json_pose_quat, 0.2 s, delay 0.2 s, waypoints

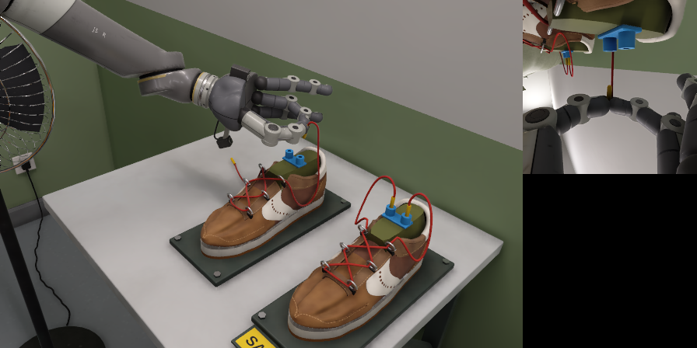R 704 -222 195, 22 -95 -22, 98 21 7, 0, tips 0 -12 158, 30 95 176, 0 8 161, -30 95 176. Camera 36 -491 551, 74 40 -54, 48 -87 3
{"arm": {"position": [0.704, -0.222, 0.195], "rotation": [0.502, 0.508, 0.592, -0.374], "gripper": 0.000, "thumb": [0.000, -0.012, 0.158], "index": [0.030, 0.095, 0.176], "middle": [0.000, 0.008, 0.161], "ring": [-0.030, 0.095, 0.176]}}

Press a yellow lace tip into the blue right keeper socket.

{"arm": {"position": [0.705, -0.215, 0.168], "rotation": [0.556, 0.434, 0.571, -0.420], "thumb": [0.000, 0.004, 0.147], "middle": [0.000, -0.018, 0.142]}}
